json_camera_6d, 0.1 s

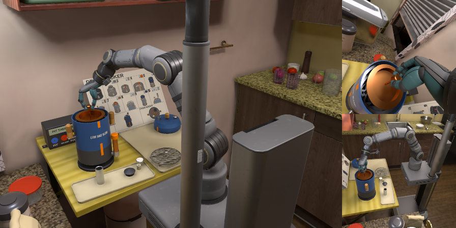R -325 -29 1141, -2 92 39, -100 -4 3, 12, tips 14 26 104, 21 49 106, 5 51 105. Base. Camera 718, 0 -90 -43
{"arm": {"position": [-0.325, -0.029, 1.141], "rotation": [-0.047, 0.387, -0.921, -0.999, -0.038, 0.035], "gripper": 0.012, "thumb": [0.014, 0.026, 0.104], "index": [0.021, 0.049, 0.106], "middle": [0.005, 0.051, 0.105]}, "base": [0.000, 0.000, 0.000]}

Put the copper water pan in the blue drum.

{"arm": {"position": [-0.325, -0.014, 1.148], "rotation": [-0.048, 0.386, -0.921, -0.999, -0.039, 0.035], "gripper": 0.000, "thumb": [0.016, 0.040, 0.100], "index": [0.019, 0.042, 0.103], "middle": [0.005, 0.046, 0.103]}, "base": [0.000, 0.000, 0.000]}
